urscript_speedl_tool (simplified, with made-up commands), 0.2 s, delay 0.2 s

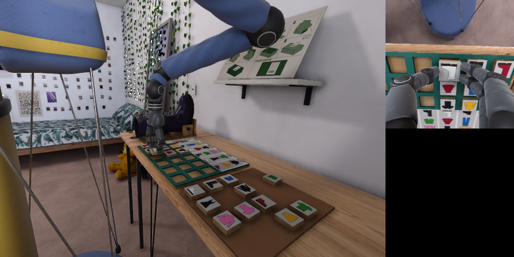R -159 284 776, 1 100 0, -51 0 86, 44, tips 0 -34 176, 15 33 178, -15 32 178. Camera 1083, 1 23 97, 100 -4 0

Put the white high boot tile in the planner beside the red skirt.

speedl(in_tool([0.000, 0.001, 0.000, 0.00, 0.00, -0.01]), a=5)
rq_move(206)
set_thumb([0.000, 0.000, 0.000])
set_index([0.000, 0.000, 0.000])
set_middle([0.000, 0.000, 0.000])
